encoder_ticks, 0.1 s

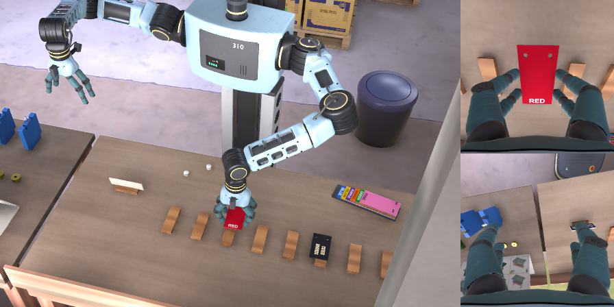R joints 153 85 -135 110 -79 105 114, 388 -415 265, 0 0 -100, 0 100 0, 112, tips 19 -66 131, 19 66 131, -19 66 131, -19 -66 131. L joints 97 40 -115 97 -87 70 156, 487 178 60, 0 1 -100, -20 98 1, 51, tips 19 34 131, 19 -33 131, -19 -33 131, -19 34 131. Torso joints 701. Base. Camera 1420 551 1352, -64 -27 -72, -39 92 0
3791,3013,514,3294,1147,3248,3346,112,19,-66,131,19,66,131,-19,66,131,-19,-66,131,3155,2508,742,3148,1060,2840,3822,51,19,34,131,19,-33,131,-19,-33,131,-19,34,131,701,0,0,2048

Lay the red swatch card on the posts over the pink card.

3791,3013,513,3295,1147,3248,3347,112,19,-66,131,19,66,131,-19,66,131,-19,-66,131,3186,2611,727,3243,1040,2852,3697,36,19,33,131,19,-30,131,-19,-30,131,-19,31,130,701,0,0,2048
